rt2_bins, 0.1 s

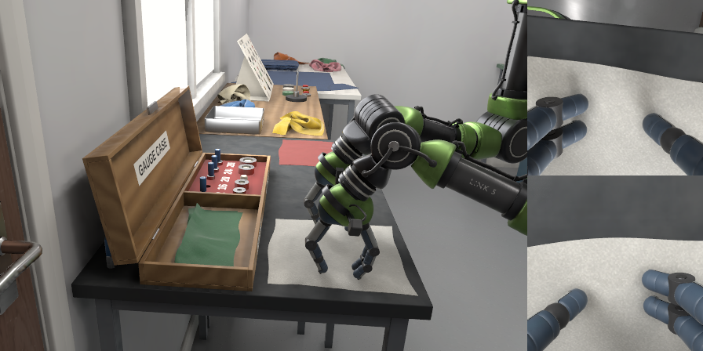R 449 -80 22, -2 -1 -100, -100 -1 2, 43, tips 0 -31 145, 12 29 146, -12 29 146. L 451 90 22, -1 0 -100, 100 0 -1, 43, tips 0 30 145, 12 -29 147, -12 -29 147. Base. Camera 556 800 464, 5 -93 -36, -100 -6 3

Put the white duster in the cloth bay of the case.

0 128 128 127 128 128 128 168 128 128 128 128 128 128 128 128 128 128 128 127 128 128 128 169 128 128 128 128 128 128 128 128 128 128 128 128
